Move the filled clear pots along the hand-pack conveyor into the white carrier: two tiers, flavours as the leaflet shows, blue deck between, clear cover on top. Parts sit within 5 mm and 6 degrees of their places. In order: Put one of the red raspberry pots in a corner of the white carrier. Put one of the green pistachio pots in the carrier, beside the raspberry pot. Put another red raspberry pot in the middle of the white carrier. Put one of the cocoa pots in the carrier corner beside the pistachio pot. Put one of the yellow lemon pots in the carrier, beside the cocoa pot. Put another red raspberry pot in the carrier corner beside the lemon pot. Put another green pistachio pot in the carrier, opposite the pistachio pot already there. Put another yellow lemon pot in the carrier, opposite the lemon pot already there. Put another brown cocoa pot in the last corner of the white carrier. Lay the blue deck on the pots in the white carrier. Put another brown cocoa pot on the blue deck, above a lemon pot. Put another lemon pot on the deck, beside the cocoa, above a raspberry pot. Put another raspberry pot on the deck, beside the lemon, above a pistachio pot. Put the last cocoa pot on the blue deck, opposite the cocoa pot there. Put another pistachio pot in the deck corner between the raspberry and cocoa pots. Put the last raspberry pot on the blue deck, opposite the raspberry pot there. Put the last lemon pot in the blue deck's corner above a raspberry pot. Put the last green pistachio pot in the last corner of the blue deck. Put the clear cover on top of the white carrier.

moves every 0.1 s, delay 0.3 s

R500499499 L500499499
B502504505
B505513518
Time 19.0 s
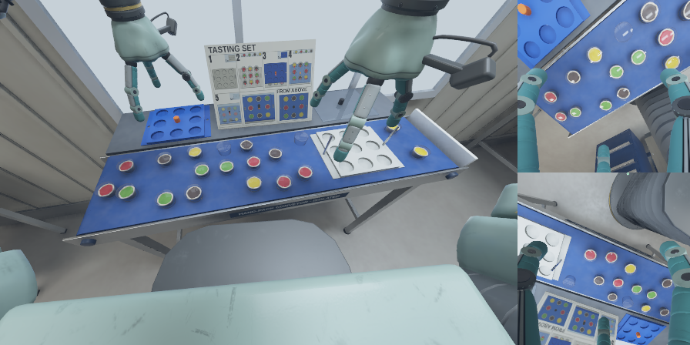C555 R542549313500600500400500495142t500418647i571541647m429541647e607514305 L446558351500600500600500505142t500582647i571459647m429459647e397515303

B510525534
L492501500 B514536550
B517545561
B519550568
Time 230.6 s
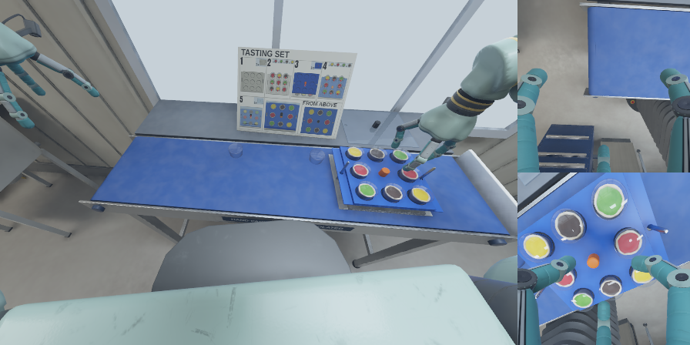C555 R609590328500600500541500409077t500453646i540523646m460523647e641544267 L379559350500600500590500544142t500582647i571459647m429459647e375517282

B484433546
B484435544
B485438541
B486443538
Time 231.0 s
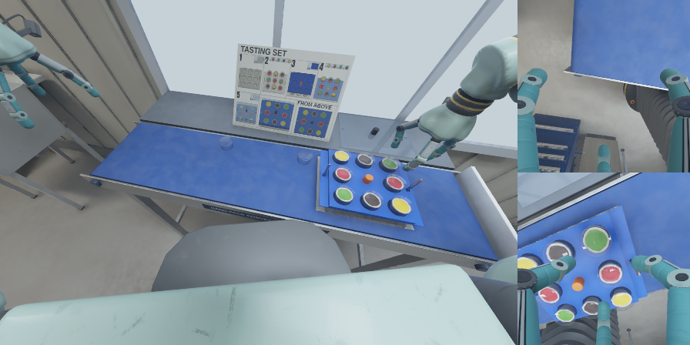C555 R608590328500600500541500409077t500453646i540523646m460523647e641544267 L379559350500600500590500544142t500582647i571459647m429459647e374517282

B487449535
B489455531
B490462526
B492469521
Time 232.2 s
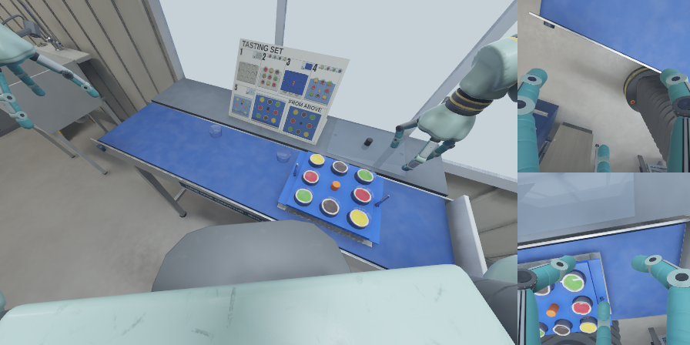C555 R608590328500600500541500409077t500453646i540523646m460523647e641544267 L379559350500600500590500544142t500582647i571459647m429459647e374517282

R501501503t500509500i492495500m508495500
R501503509t500512500i490494500m510494500
R501507519500498500500t500512500i490494500m510494500
R502512530500497500500t500506499i492495498m508495498
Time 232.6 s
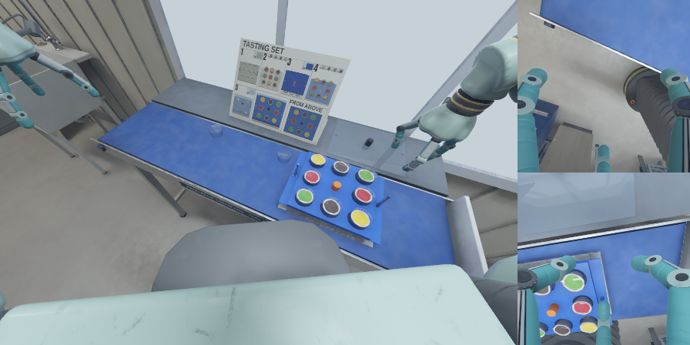C555 R608591329500600500541500409069t500458646i537521647m463521647e641544267 L379559350500600500590500544142t500582647i571459647m429459647e374517282

R504517543500495500500t500502500i498499500m502499500
R506522552500494500500t500506499i492496498m508496498
R506525559501493500500t500514496i483491494m517490494
R507526562501492500500t500503500i496498500m504498500
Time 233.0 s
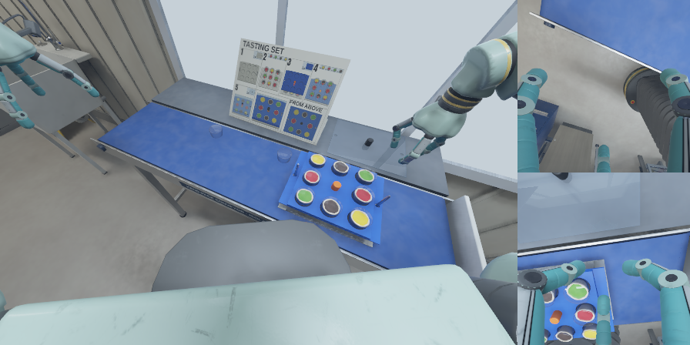C555 R610594337500600500543500410051t500466646i529516646m471516646e639544273 L379559350500600500590500544142t500582647i571459647m429459647e374517282

R507526563501492499500t500496501i505503502m495503502
R507526561501492499500 L499499498
R505526554
R504525544t500498501
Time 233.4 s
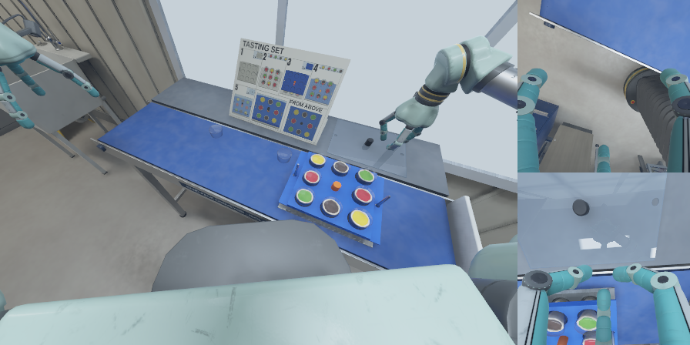C555 R612602356499600499550500413036t500472645i522513645m478513645e631545288 L379559350500600500590500544142t500582647i571459647m429459647e374517281

R503521529501498500500
R502516516
R501510506
hold
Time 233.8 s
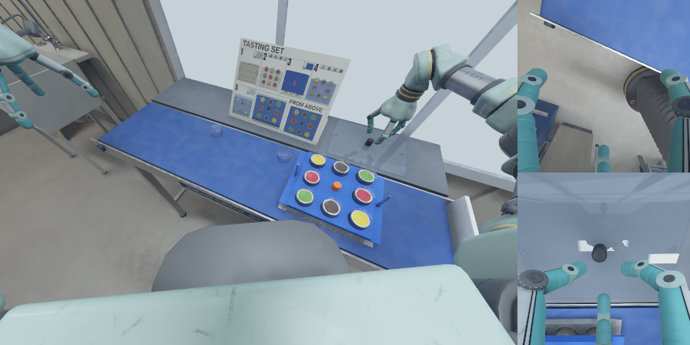C555 R614611372499600499554500416049t500467647i528517646m472516646e621548301 L379559350500600500590500544142t500582647i571459647m429459647e374517281

R500501500
hold
hold
hold
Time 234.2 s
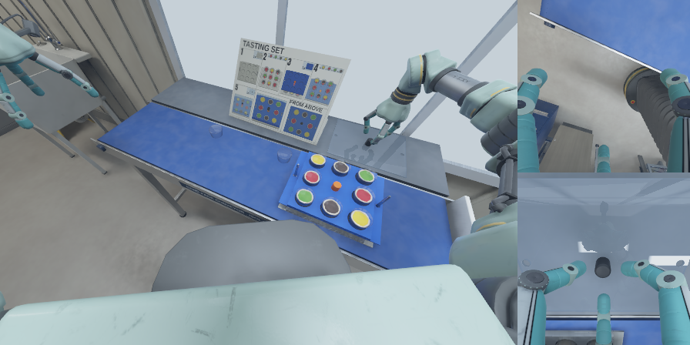C555 R615614373499600500555500416049t500467647i528517646m472516646e620550303 L379559350500600500590500544142t500582647i571459647m429459647e374517281

R500504499t500505500i497498500m503498500
R500509500t500506500i496497500m504498500
R500514500t500506500m504498500
R500515500t500506500i496498500m504498500
R501514499t500506500i496498500m504498500
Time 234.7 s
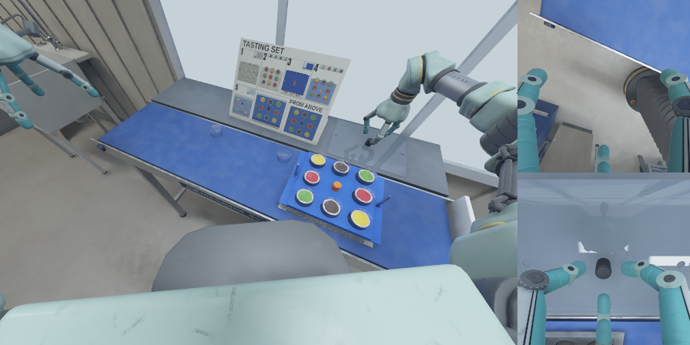C555 R615614373500600500555500416046t500469647i527516646m473516646e620550303 L379559350500600500590500544142t500582647i571459647m429459647e374517281

R500511498t500506500i496498500m504497500
R500506499t500506500i496498500m504497500
Rt500506500i496498500m504497500
R500500499t500506500i496498500m504498500
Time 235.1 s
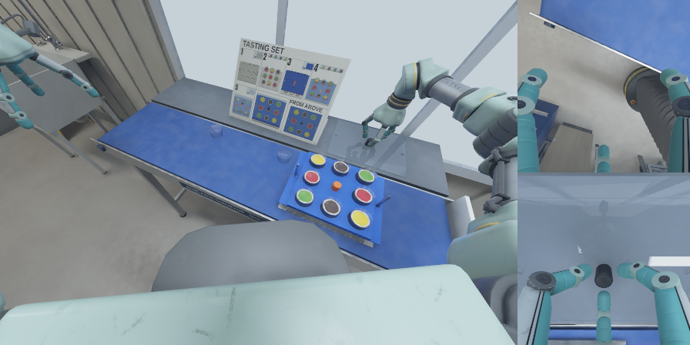C555 R615619374499600499555500416034t500477647i522513646m478513646e619553303 L379559350500600500590500544142t500582647i571459647m429459647e374517281

Rt500506500i496497500m504498500
Rt500500499i496497500m504498500
Rt500499499i496497500m500499500
Ri498499500m500500499
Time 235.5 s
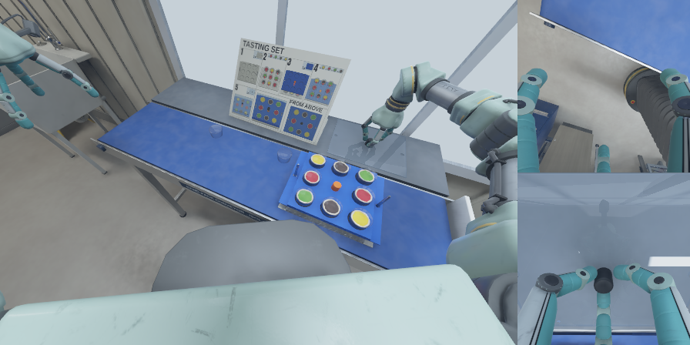C555 R615621374499600500555500416023t500483647i517510646m482511647e619553303 L379559350500600500590500544142t500582647i571459647m429459647e374517281

Rt500513495i489494494m512493493
Rt500521491i481490488m522488487
R500498498t500521490i479489486m523487486
R500493498i480488487
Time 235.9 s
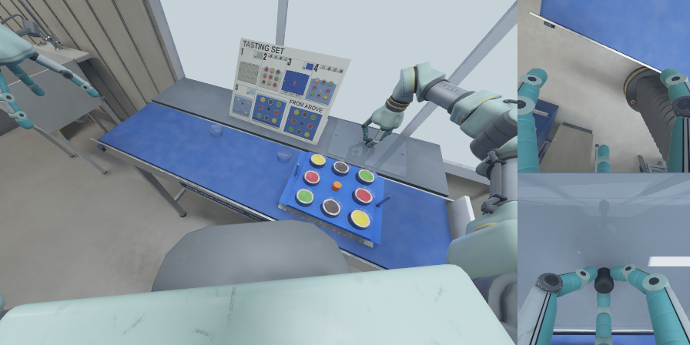C555 R615621374500600500555500416022t500482647i516509647m482510647e619553303 L379559350500600500590500544142t500582647i571459647m429459647e374517281

R500486498m523486487
R499473497t500518490i479487485m524485485
R498460494t500521488i476485482m527483482
R494448483t500523486i473484480m529482479
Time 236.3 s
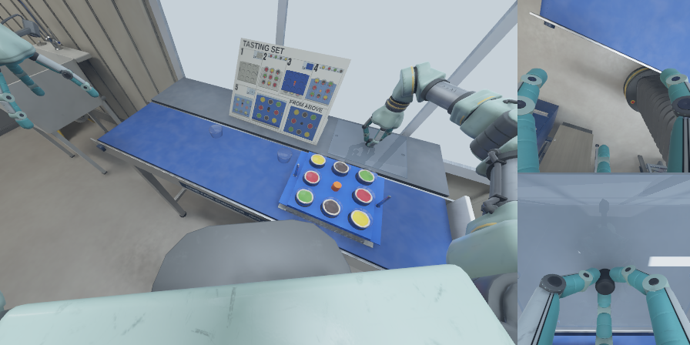C555 R615620373500600500555500416017t500486646i514509646m483510646e619553303 L379559350500600500590500544142t500582647i571459647m429459647e374517281

R490444470t500524486i472484479m530481478
R486448454t500524485 L500499498
R483458442
R479469434
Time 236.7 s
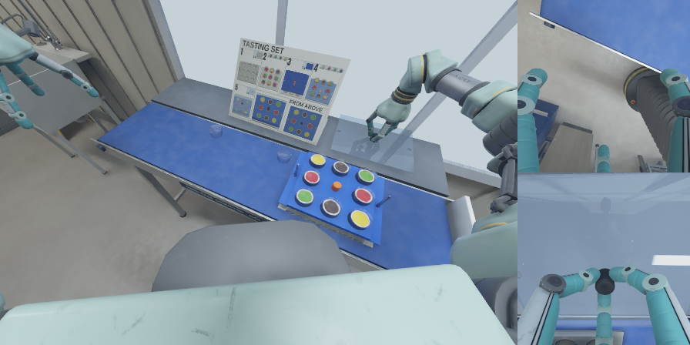C555 R614609371500600500555500416017t500486646i514508646m484510646e623546299 L379559350500600500590500544142t500582647i571459647m429459647e374517281

R476477431
R470482431
R464483433
R456484438
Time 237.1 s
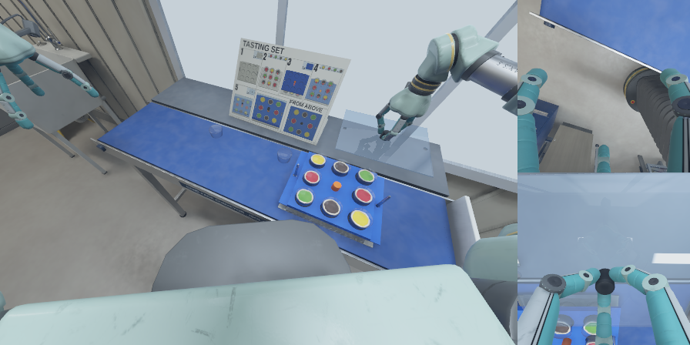C555 R608596354500600501555501416017t500486646i514508646m484510646e632542285 L379559350500600500590500544142t500582647i571459647m429459647e374517281

R449484444
R441484452
R436485459499501500500
R433488466
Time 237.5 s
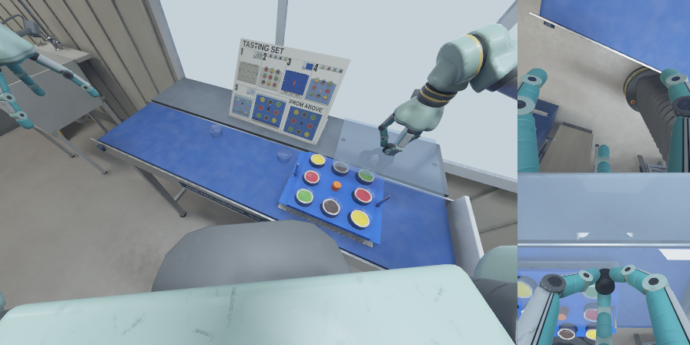C555 R596591335500600501555501416017t500486646i514508646m484510646e637542277 L379559350500600500590500544142t500582647i571459647m429459647e374517281

R433493470
R441503475e475497539
R452511480
R469516486
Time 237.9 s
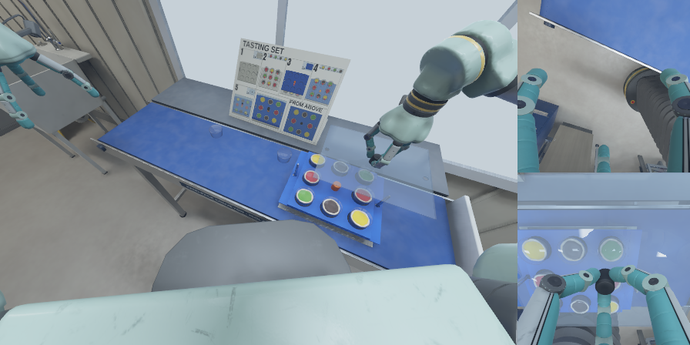C555 R576587323500600501554500416017t500486646i514508646m484510646e632540285 L379559350500600500590500544142t500582647i571459647m429459647e374517282

R484516492
R494511496
Rt500524486i471485479m530481478
hold
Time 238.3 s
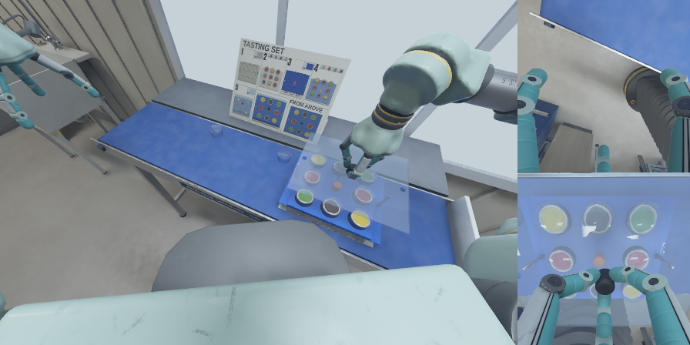C555 R562591317501600500554500416017t500486646i514508646m484510646e627541294 L379559350500600500590500544142t500582647i571459647m429459647e375517281

hold
hold
hold
hold
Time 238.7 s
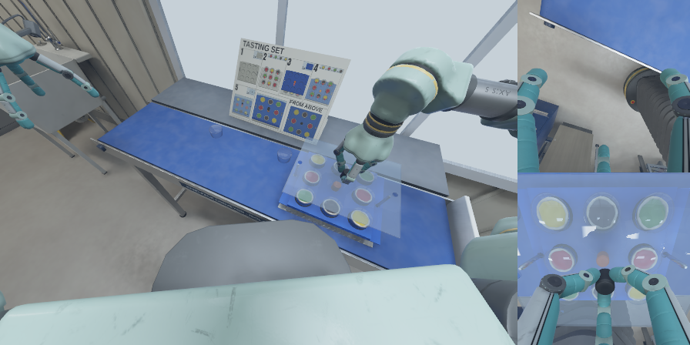C555 R561593317500600500554500416017t500486646i514509646m483510646e627542294 L379559350500600500590500544142t500582647i571459647m429459647e374517281

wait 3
R500499500
R500499502501499500500
R499501503
R500502502
R500503500
R500504499
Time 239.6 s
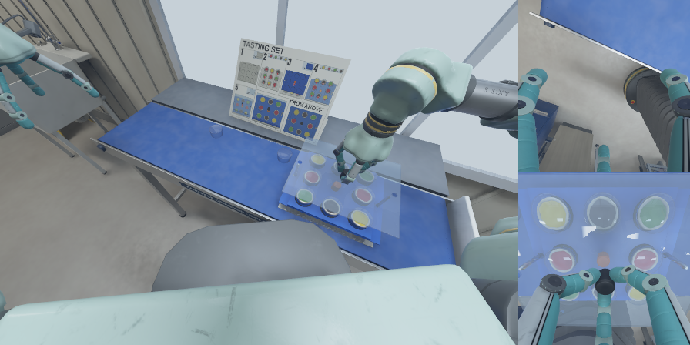C555 R561594317500600500555500416017t500486646i514509646m483510646e627542294 L379559350500600500590500544142t500582647i571459647m429459647e374517281

R500504499
R500505499
R500505499
R500506499
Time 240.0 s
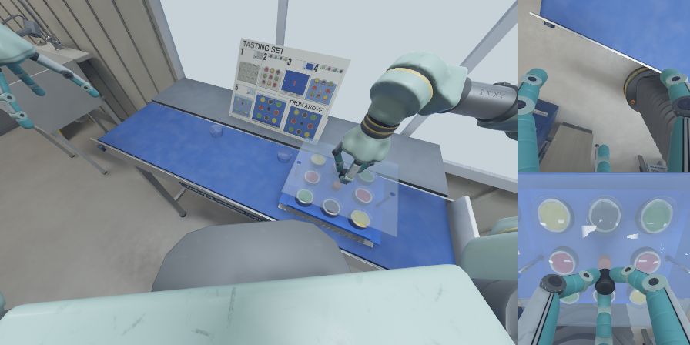C555 R561596318500600500555500416017t500486646i514509646m483510646e627543294 L379559350500600500590500544142t500582647i571459647m429459647e374517281

R501506499
R501505499
R501504498
hold
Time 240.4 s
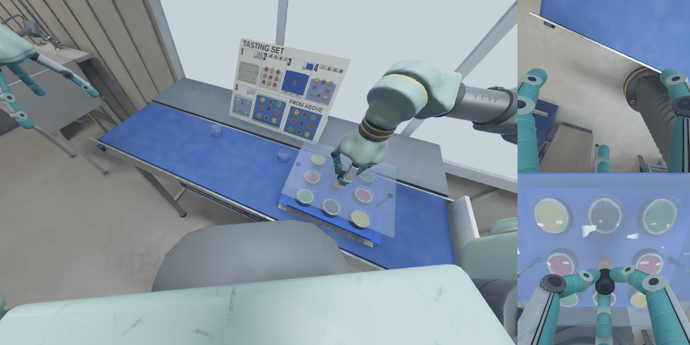C555 R561598318500600500555500416017t500486646i514509646m483510646e627544294 L379559350500600500590500544142t500582647i571459647m429459647e374517281

R500500498t499523486i471485478
hold
R500498499
hold
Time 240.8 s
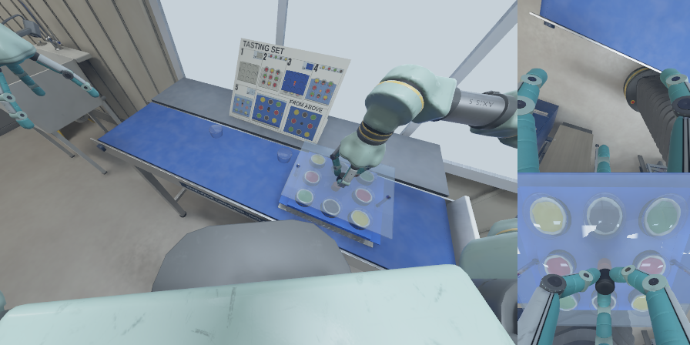C555 R561599318500600501555500416017t500486646i514509646m483510646e627545294 L379559350500600500590500544142t500582647i571459647m429459647e374517281

hold
R500501499
R500503499
R500506499
R500506499
hold
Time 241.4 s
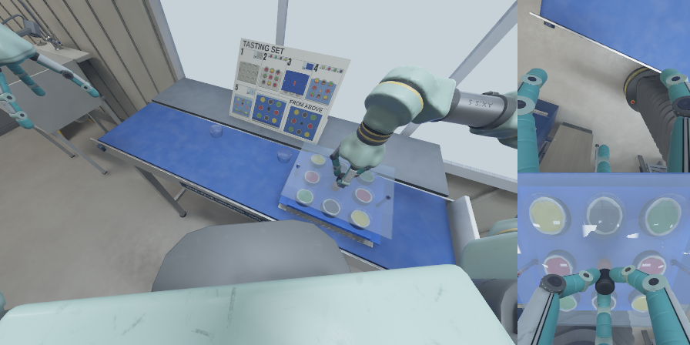C555 R561600318500600501555501416017t500486646i514509645m483510646e627546294 L379559350500600500590500544142t500582647i571459647m429459647e374517281

R500502499
Rt499523487
hold
hold
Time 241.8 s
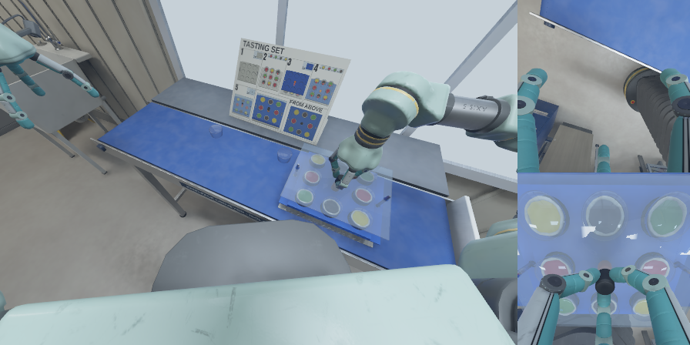C555 R561602318500600500555500416017t500486646i514509646m483510646e627547294 L379559350500600500590500544142t500582647i571459647m429459647e374517281

hold
Rt499512494i484492491m517490491
R501498498499500500500t500500499i499500500m501500500
Rt500498500i501501500m499501500
R500497499t500498500i502501500m498501500
R500493499t500497500i503502500m497502500
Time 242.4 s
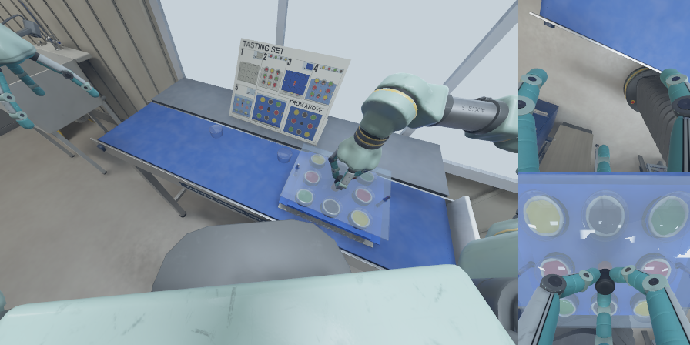C555 R561602318500600500555500416018t500486646i514509646m483510646e627547294 L379559350500600500590500544142t500582647i571459647m429459647e374517281

R500487499t500491500i507504500m493504500
R500474499t500482500i514508500m486508500
R500462499t500476500i520511500m481511500
R500447499t500478500i519511500m482510500
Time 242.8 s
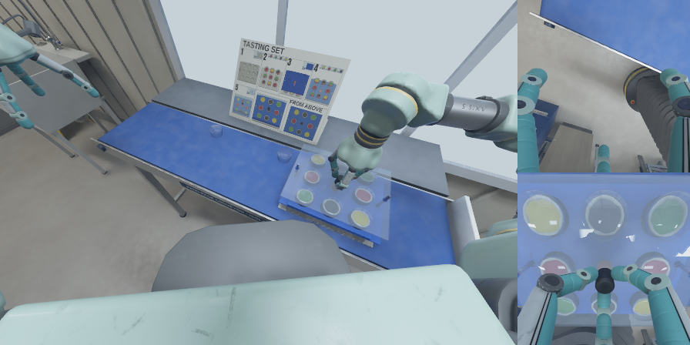C555 R561601318500600499555500416025t500482647i517510646m480512647e627546294 L379559350500600500590500544142t500582647i571459647m429459647e374517281

R500438499i513507500m490506500
R501437498
R501442498
R500455498m499500500
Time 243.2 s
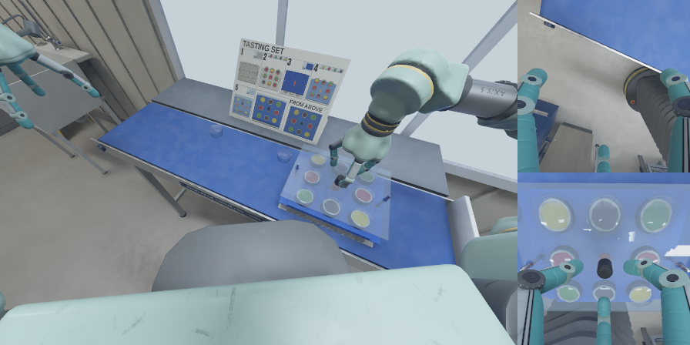C555 R561589318500600500555500416070t500457647i537521647m462522647e626539295 L379559350500600500590500544142t500582647i571459647m429459647e374517281

R500468498
R500482499
hold
hold
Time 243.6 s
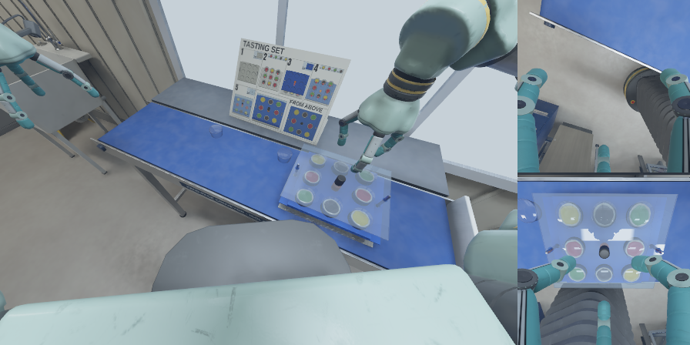C555 R561571318500600500555500416077t500453647i540523646m460523647e625530294 L379559350500600500590500544142t500582647i571459647m429459647e374517281

hold
hold
hold
hold
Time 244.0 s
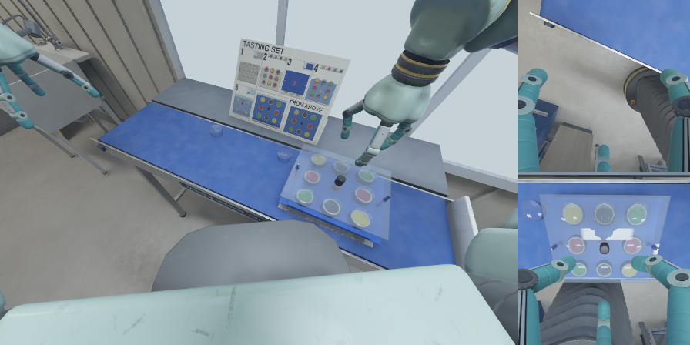C555 R561569318500600499555500416077t500453647i540523646m459523647e624529294 L379559350500600500590500544142t500582647i571459647m429459647e374517281

hold
hold
hold
hold
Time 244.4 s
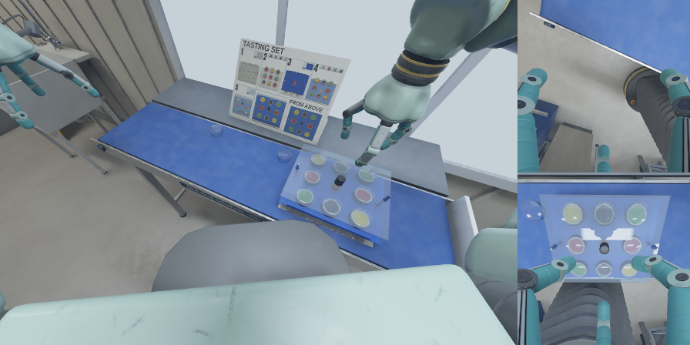C555 R561569318500600499555500416077t500453647i540523646m459523647e624529294 L379559350500600500590500544142t500582647i571459647m429459647e374517281

hold
hold
hold
hold
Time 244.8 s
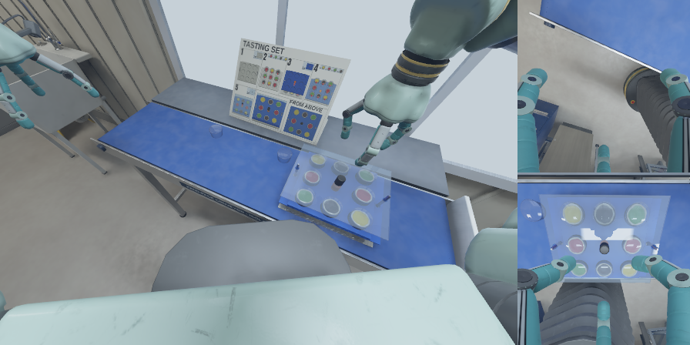C555 R561569318500600499555500416077t500453647i540523646m459523647e624529294 L379559350500600500590500544142t500582647i571459647m429459647e374517281

done
